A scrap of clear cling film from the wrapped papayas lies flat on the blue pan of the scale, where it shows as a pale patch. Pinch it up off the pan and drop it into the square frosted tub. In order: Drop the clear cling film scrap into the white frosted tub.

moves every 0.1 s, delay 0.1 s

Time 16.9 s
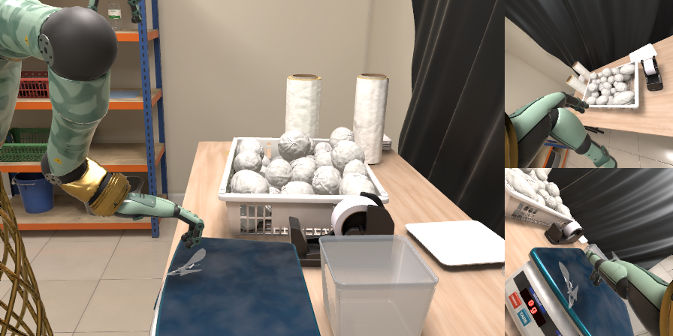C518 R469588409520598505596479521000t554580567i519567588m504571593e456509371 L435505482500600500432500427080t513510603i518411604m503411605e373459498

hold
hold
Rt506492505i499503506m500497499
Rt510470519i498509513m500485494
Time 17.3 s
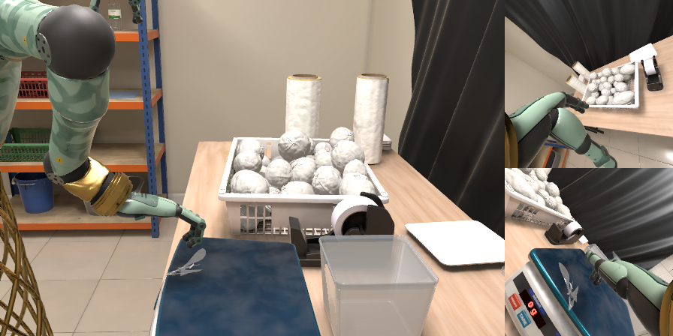C518 R470588410520598505596479521000t554580567i519567588m504571593e455509371 L436505482500600500432500427080t513510603i518411604m503411605e373460498

Rt497443533i495517515m500473484
Rt466425532i495517509m501472477
Rt454435520i496511503m501481477
Rt463462506
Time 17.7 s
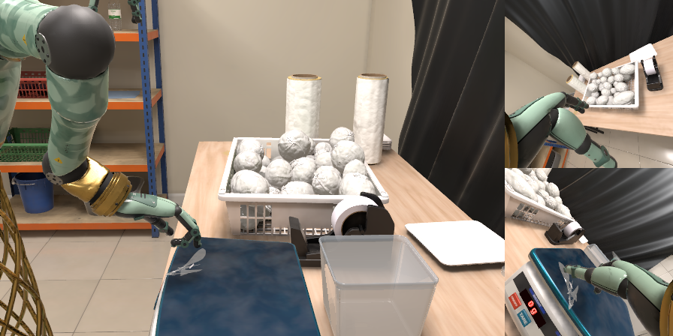C518 R469588409520598505596479521021t555531598i515585604m504546579e455509371 L435505482500600500432500427080t513510603i518411604m503411605e373459498

Rt482480498i499501500
Rt489492498m500498496
R498500500t493503499i499496501m500499498
R498501499500500499500t496509498i500490499
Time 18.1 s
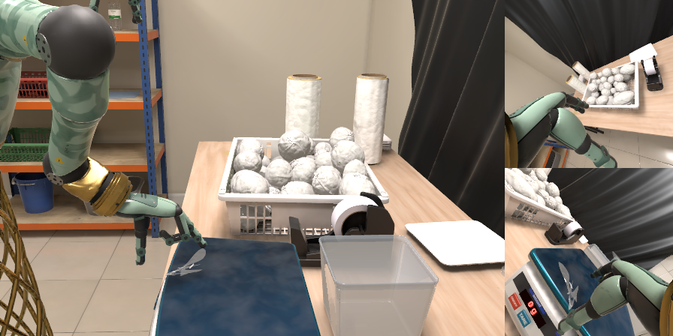C518 R470588410520598505596479521059t517491604i513589604m505537564e455509371 L436505482500600500432500427080t513510603i518411604m503411605e373460498

R498502499500501498500t498512492i500489496
R497503499500501498500t499512487i500486487
R497504499500501498500t500510488i500489488
R498504498501501498500t501512492i501490491
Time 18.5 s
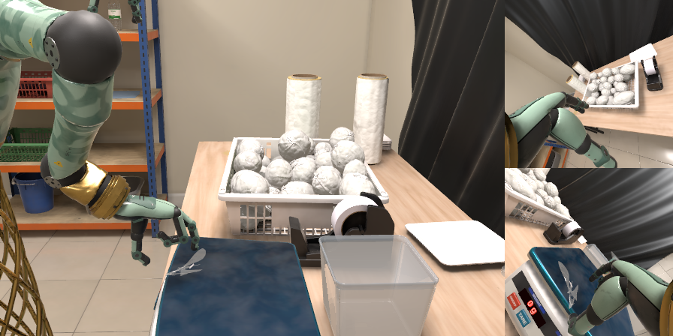C518 R469589409522597505595477520038t513504598i513575600m505537563e457511373 L436505482500600500432500427080t513510603i518411604m503411605e373460498

R498503498501500498500t501510497i501490497
R498503499500500498500t501511499i501490499
R498503499500501498500t500506500i500498500
R497503498500501498500t500507498i501493498m500500498
